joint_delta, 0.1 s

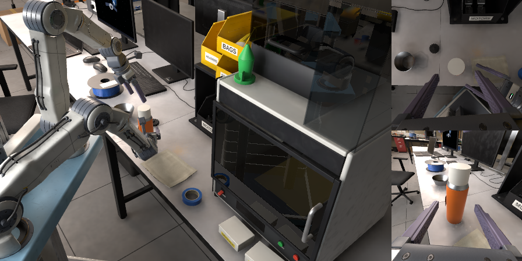R joints -59 65 84 118 52 29, 465 458 896, -27 90 -34, 96 29 0, 80. L joints 71 0 133 15 29 148, 426 509 1033, 23 27 -94, 77 -64 0, 80. Torso joints 704. Camera 838 -668 1733, -12 80 -58, 99 14 0

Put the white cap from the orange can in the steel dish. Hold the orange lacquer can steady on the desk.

R495508485501495505500 L497511503505487497500
